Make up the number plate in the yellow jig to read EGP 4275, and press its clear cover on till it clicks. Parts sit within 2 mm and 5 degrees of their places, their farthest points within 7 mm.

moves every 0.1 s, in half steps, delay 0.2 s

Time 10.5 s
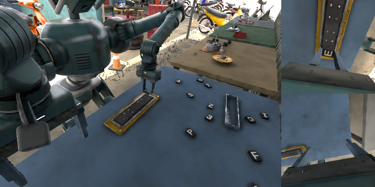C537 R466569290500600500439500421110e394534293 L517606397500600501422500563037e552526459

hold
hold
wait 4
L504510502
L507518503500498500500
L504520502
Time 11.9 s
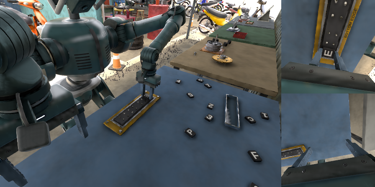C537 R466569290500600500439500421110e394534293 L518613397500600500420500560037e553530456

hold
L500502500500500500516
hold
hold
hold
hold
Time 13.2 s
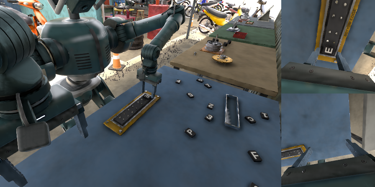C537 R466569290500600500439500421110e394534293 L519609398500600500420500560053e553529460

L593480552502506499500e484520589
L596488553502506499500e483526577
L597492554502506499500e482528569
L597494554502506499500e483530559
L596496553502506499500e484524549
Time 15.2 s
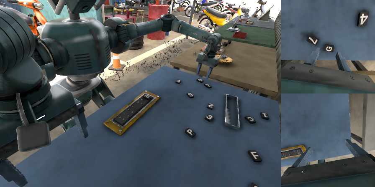C537 R466569290500600500439500421110e394534293 L605609446499600500434499575053e548544493

hold
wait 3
L498510501499498498500
L497520502499496498500
L498528504502496499500
L498532501502496499500
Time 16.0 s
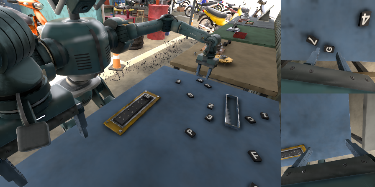C537 R466569290500600500439500421110e394534293 L604610446500600500433501575053e547544493

L498528501
L498520501
L500510500
hold
hold
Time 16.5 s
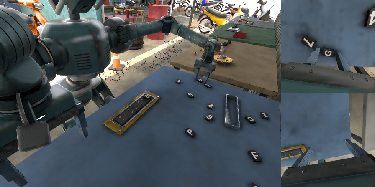C537 R466569290500600500439500421110e394534293 L604617446501600501432500573053e548546493

hold
L500500500500500500479
hold
hold
hold
hold
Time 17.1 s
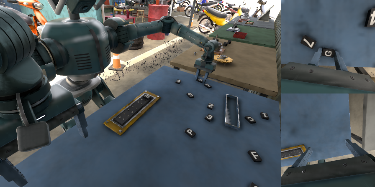C537 R466569290500600500439500421110e394534293 L604617446501600500432500573038e548546493

hold
L496490498500500500494
L492470495
L475454483500498500500
L445448466500496500500
L421454451500496500500
L409464444500496500500
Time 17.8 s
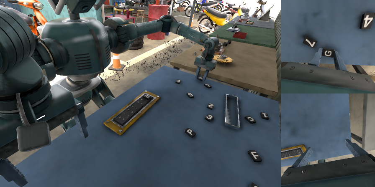C537 R466569290500600500439500421110e394534293 L602612445501600500431500573037e547545494

L404474443500494500500
L403482441498494501500e499486498
L403486441498494501500e504482488
L402492440499494503500e509482480
L400494441499494503500e512482471
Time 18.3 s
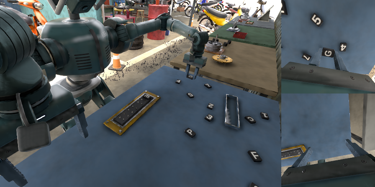C537 R466569290500600500439500421110e394534293 L579603431502600500428501570037e545543497

L402496440
L402498440498496501500
L401500438498494501500
L400502441498494501500e519472430
L400504441498494501500e518468422
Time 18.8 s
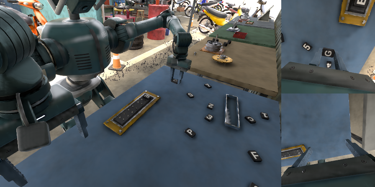C537 R466569290500600500439500421110e394534293 L553601415501600500425500566037e548538489

L402508440499494503500e516470411
L402512440499494503500e512474400
L405518442498494501500
L412524448498496501500
L434528460498496501500
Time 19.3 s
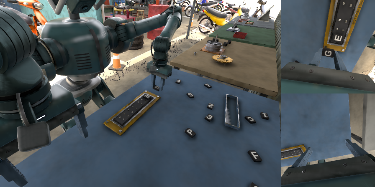C537 R466569290500600500439500421110e394534293 L527603400500600501422500562037e552530467

L464530478
L487524491
hold
hold
hold
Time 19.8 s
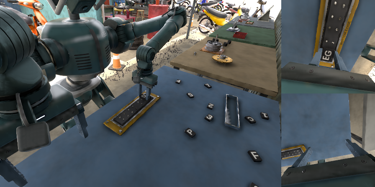C537 R466569290500600500439500421110e394534293 L513610391500600500420500560037e553530449

hold
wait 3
L502504499502500499500
L502506499
L502512499502500499500
L500514500
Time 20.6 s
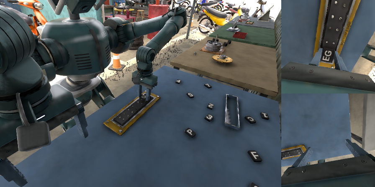C537 R466569290500600500439500421110e394534293 L513611391501600501420500560037e553530449

L500514500
L500512500
hold
hold
L500502500500500500516
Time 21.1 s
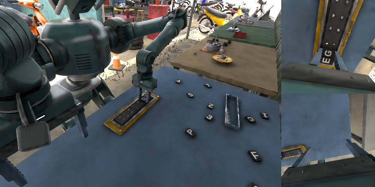C537 R466569290500600500439500421110e394534293 L513613391501600501420500560038e553532447

hold
hold
hold
L500496500
L502480499500498500500
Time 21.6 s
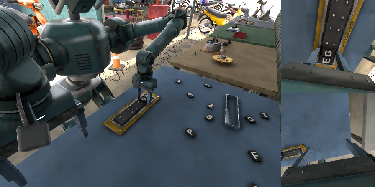C537 R466569290500600500439500421110e394534293 L513614391501600501420500560054e553532447

L506460494500490500500e494474509
L520452480500466500500e490468506
L534454464500440500500
L543464456500424500500
L543474453500420500500
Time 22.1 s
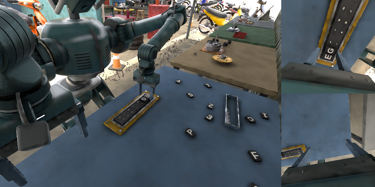C537 R466569290500600500439500421110e394534293 L516606388501600501411500546054e552528449

L542486454500422500500
L542490454500422500500e491486475
L545494455500422500500
L545494455499422498500
L543498456500422500500
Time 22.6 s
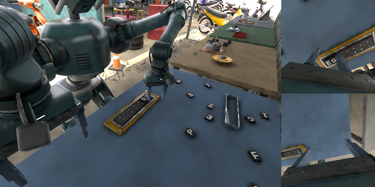C537 R466569290500600500439500421110e394534293 L527600376500600501403500476054e550525444

L543498453502422499500
L543500453501422497500
L542502454499422498500
L543506456499422498500
L545506455500422500500
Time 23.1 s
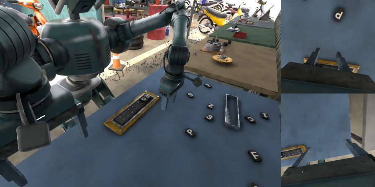C537 R466569290500600500439500421110e394534293 L539600364500600501442501419054e548524436

L543508453500422500500e483504456
L543510456501420497500e482508454
L542512454501422497500e483516451
L543516456501422497500e483524451
L539522458499428498500e483526451
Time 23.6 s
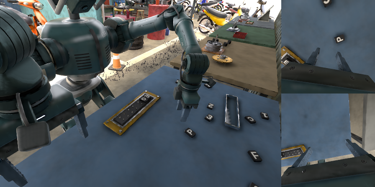C537 R466569290500600500439500421110e394534293 L550601352500600501509501400054e545526425

L534526464500438500500
L523528476500460500500
L510526489500480500500
L503518498
L503506501499498498500
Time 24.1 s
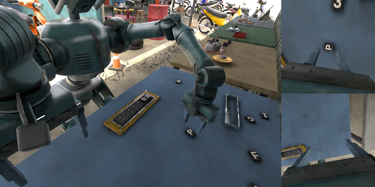C537 R466569290500600500439500421110e394534293 L559607343499600500558501418054e541534413

hold
hold
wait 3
L500510500
L501518502500498500500
L502528503500496500500
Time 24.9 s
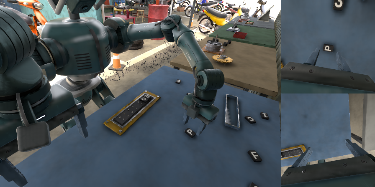C537 R466569290500600500439500421110e394534293 L559609343500600500559500419054e541535413

L502530503500496500500
L501528502
L500520500
L500510500
Le504508502
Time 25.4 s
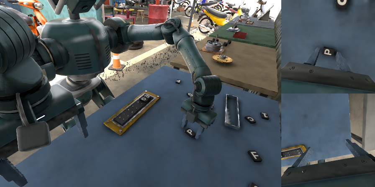C537 R466569290500600500439500421110e394534293 L560615344500600500561500421054e541538413

hold
hold
L500500500500500500479
hold
hold
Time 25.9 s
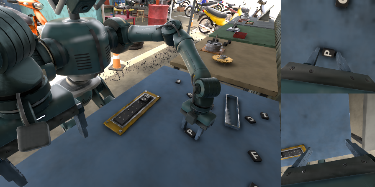C537 R466569290500600500439500421110e394534293 L560616344500600500561500421054e542539413

hold
hold
hold
L500496500500500500494
L497480502500504500500
L492460505500514500500
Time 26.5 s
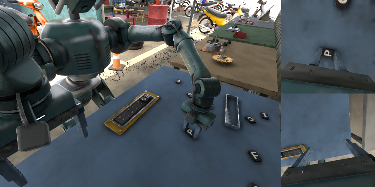C537 R466569290500600500439500421110e394534293 L560616344500600500561500421038e542539413

L478450517500538500500
L463450531500564500500
L454460539500576500500
L452470540501578502500
L452480540501578502500
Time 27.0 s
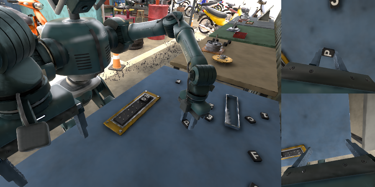C537 R466569290500600500439500421110e394534293 L554606348500600500532500405037e543532418

L454486539499580503500
L452490540498580501500
L452490540500578500500
L452492540500578500500
L454494539501578502500e507492529
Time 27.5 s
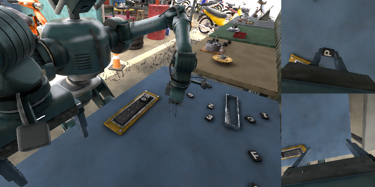C537 R466569290500600500439500421110e394534293 L541602359500600500462500408037e547527430

L454498539501578502500e506494527
L451498539500578500500e506498525
L452500540500580500500e508502523
L452502540501580502500e507502522
L452506540501578502500
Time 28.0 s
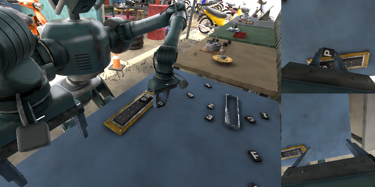C537 R466569290500600500439500421110e394534293 L528601369501600500411501455037e549525437

L451508539498578501500
L453508538498578501500
L454512539501578502500
L457518537501572502500
L461526532500562500500e503508498
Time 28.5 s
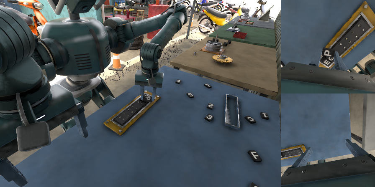C537 R466569290500600500439500421110e394534293 L516603380500600500403500525037e551527442

L474530519500540500500
L488528510500518500500
L497518502
hold
L500500500500500500500
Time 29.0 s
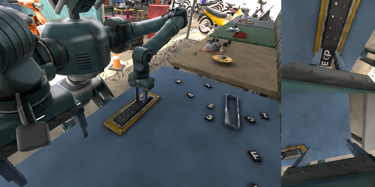C537 R466569290500600500439500421110e394534293 L509610386500600500420500560037e552530442

hold
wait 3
L502504499
L501508497
L499514498
L499516498
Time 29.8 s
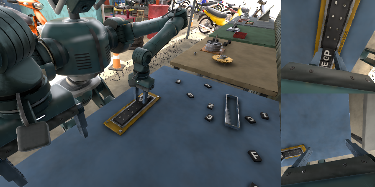C537 R466569290500600500439500421110e394534293 L509610385500600500420500560037e552531442

L498514501
L500510500
L500506500
hold
hold
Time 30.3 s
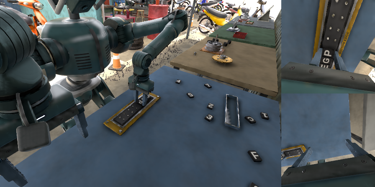C537 R466569290500600500439500421110e394534293 L509613385500600500420500560037e552532440

L500502500500500500516
hold
hold
hold
hold
hold
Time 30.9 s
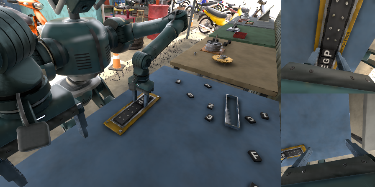C537 R466569290500600500439500421110e394534293 L509614385500600500420500560053e552533440

L501490502
L502470503500498500500
L521452518500484500500
L551446546500462500500
L575454568500444500500e501484620
L583470577502436499500e496496626
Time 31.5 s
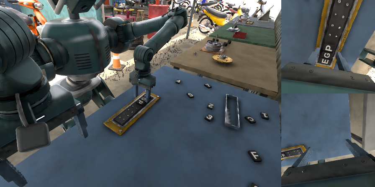C537 R466569290500600500439500421110e394534293 L512607388500600500415500553053e552530444

L583482577502434499500e490510625
L584490579502434499500e484522620
L585494581502434499500e477528612
L585498581502432499500e472534604
L584502579502432499500
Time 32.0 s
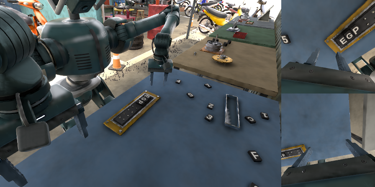C537 R466569290500600500439500421110e394534293 L533600408500600500400500499053e551531476

L586506578502434499500
L587510580502434499500
L587514580502434499500
L580522577503436498500
L574528571503442498500
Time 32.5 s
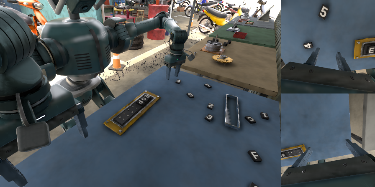C537 R466569290500600500439500421110e394534293 L555601428499600499418499442053e542541500

L556532554502456499500
L531532530502476499500
L512524511502492499500
hold
hold
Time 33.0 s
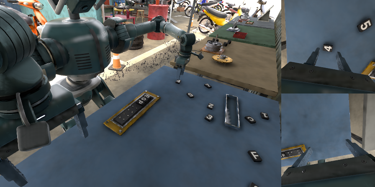C537 R466569290500600500439500421110e394534293 L568609441499600500446500416053e537549509

L500502500
hold
hold
hold
hold
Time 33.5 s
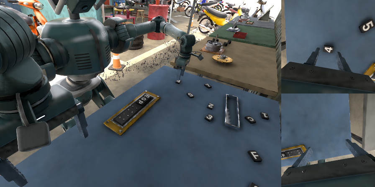C537 R466569290500600500439500421110e394534293 L569609441500600500446500416053e537549509

L497508499500498500500
L497518499500496500500
L497528499500496500500
L497532499
L498530501500498500500
L500522500
hold
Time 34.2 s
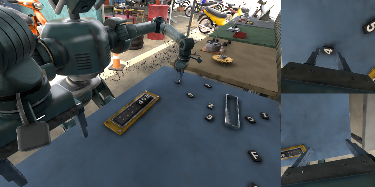C537 R466569290500600500439500421110e394534293 L568615441500600501448500415053e537550509

L500502500
hold
L500500500
L500500500500500500479
hold
hold
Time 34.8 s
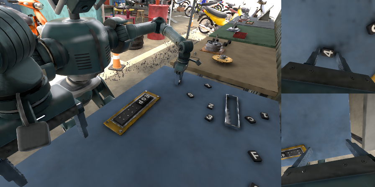C537 R466569290500600500439500421110e394534293 L568617441500600500448500414053e537550508

hold
hold
hold
L500496500500500500494
L498480497500502500500
L491462489500508500500
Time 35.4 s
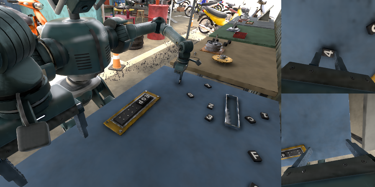C537 R466569290500600500439500421110e394534293 L568617441500600501448500414038e537550508

L467450467500524500500
L444448446500540500500
L433456433500548500500
L430470431499550503500
L428480430499552503500
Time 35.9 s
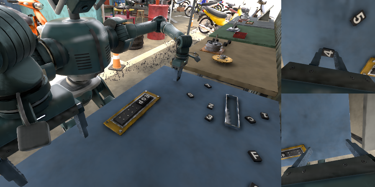C537 R466569290500600500439500421110e394534293 L562608435500600500435501424037e539548506

L428486430498552501500
L428490430498552501500
L430492431498552501500
L430494431498550501500
L430496431498550501500
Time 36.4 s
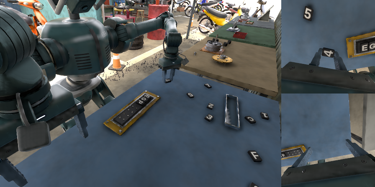C537 R466569290500600500439500421110e394534293 L543602417500600500408501461037e548540491

L428500430501552502500e522472400
L428502430500552500500e515472398
L430504431498550501500e507480396
L428506432498550501500
L430508431499550503500
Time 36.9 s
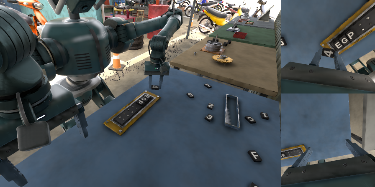C537 R466569290500600500439500421110e394534293 L525602399501600501400501507037e554533466

L430512431499550503500
L436518437498546501500
L444526446498540501500
L464530466498526501500
L485528484498512501500
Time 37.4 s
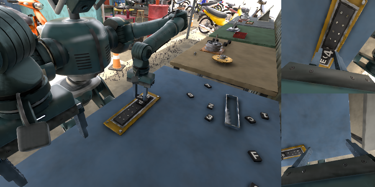C537 R466569290500600500439500421110e394534293 L507605382500600501413500550037e552533439

L498518497
hold
hold
hold
hold
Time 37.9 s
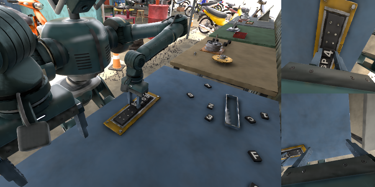C537 R466569290500600500439500421110e394534293 L502610377500600500420500560037e550536431

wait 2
L500504500
L501508497
L501512497
L502514499
L500514500e497500495
L500512500
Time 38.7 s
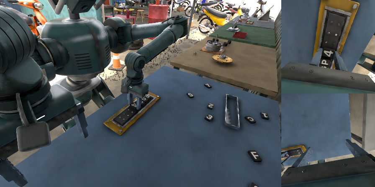C537 R466569290500600500439500421110e394534293 L502612377500600500420500560037e551537431

hold
L500502500500502500500
hold
hold
L500502500500500500516
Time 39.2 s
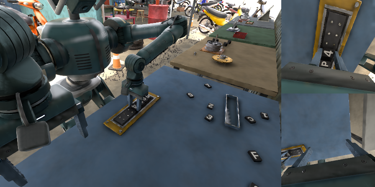C537 R466569290500600500439500421110e394534293 L503613377500600500420500560037e550537430

hold
hold
hold
L500496500
L503480501
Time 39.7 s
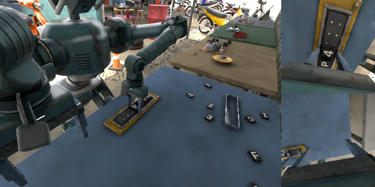C537 R466569290500600500439500421110e394534293 L503614377500600500420500560053e550537430

L510462501500506500500
L543452503500520500500
L577452505500536500500
L597462507500546500500
L601476509500548500500
